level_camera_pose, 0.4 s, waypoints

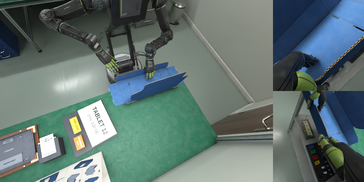R -149 835 577, -13 99 8, 87 15 -46, 30, tips 55 104 74, 27 143 97, 4 153 102, -18 145 98, -39 123 85. L 179 915 561, -3 99 13, -23 -13 96, 64, tips 24 -28 124, 21 -106 124, 4 -107 126, -12 -107 122, -28 -104 103. Base. Camera 1740, 10 92 39, 99 -10 0
R463709394487599508587515454030t500500500i500500500m500500500r500500500l500500500 L545729390497599513477487596064t500500500i500500500m500500500r500500500l500500500 B500500500

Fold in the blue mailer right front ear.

Rr500500499 L545733393496599517477483596060t500496500i500500501m499501499l500499500
